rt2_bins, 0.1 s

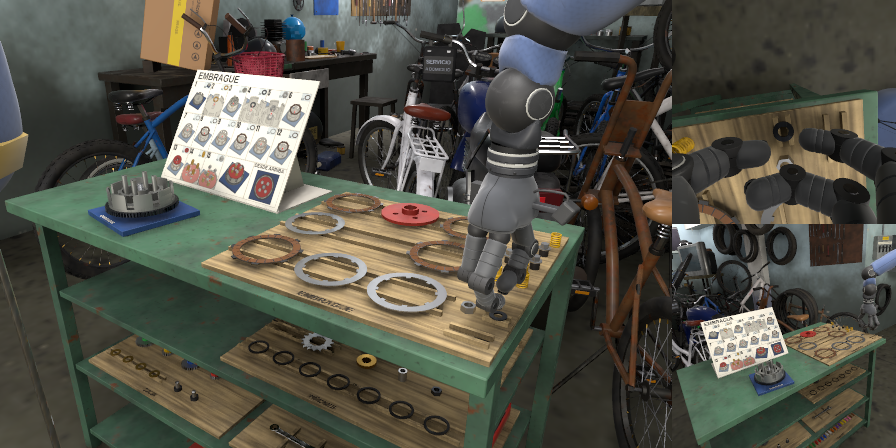R 491 -560 46, 1 0 -100, -85 52 -1, 4, tips 0 -24 158, 15 22 160, -15 -16 129. Base. Camera -171 -511 403, 90 24 -37, 25 -97 0

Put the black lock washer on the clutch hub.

0 128 128 127 128 128 128 250 128 128 128 128 128 128 128 131 130 128 128 128
